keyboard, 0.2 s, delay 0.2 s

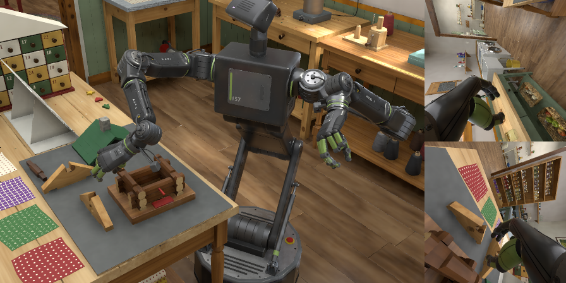R -336 906 1219, -36 82 45, -80 -3 -59, 39, tips 15 20 124, 24 74 126, 6 73 125, -10 40 66, -21 39 59. L 361 739 1061, 42 71 -57, 81 0 59, 35, tips 15 -22 124, 24 -72 126, 6 -72 125, -10 -40 66, -21 -39 59. Base. Camera 1049, 0 54 84, 100 0 0

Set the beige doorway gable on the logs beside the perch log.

R> a19 f7 s9 i1 x1 L> x1
